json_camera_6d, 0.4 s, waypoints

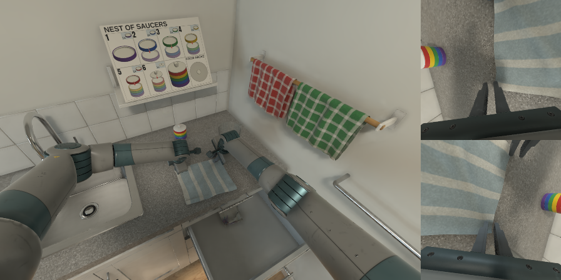R 24 97 994, -22 37 90, -40 -88 27, 16. L -175 133 955, -22 37 90, 41 88 -26, 16. Base. Head 10 42. Camera 1672, 0 -74 -67
{"right": {"position": [0.024, 0.097, 0.994], "rotation": [-0.890, 0.305, -0.338, -0.401, -0.877, 0.266], "gripper": 0.016}, "left": {"position": [-0.175, 0.133, 0.955], "rotation": [0.886, -0.313, 0.342, 0.409, 0.875, -0.258], "gripper": 0.016}, "base": [0.000, 0.000, 0.000], "head": [0.173, 0.734]}

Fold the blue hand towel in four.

{"right": {"position": [0.029, 0.088, 0.961], "rotation": [-0.939, 0.224, -0.263, -0.306, -0.891, 0.334], "gripper": 0.019}, "left": {"position": [-0.171, 0.112, 0.935], "rotation": [0.935, -0.228, 0.273, 0.313, 0.891, -0.328], "gripper": 0.019}, "base": [0.000, 0.000, 0.000], "head": [0.171, 0.734]}
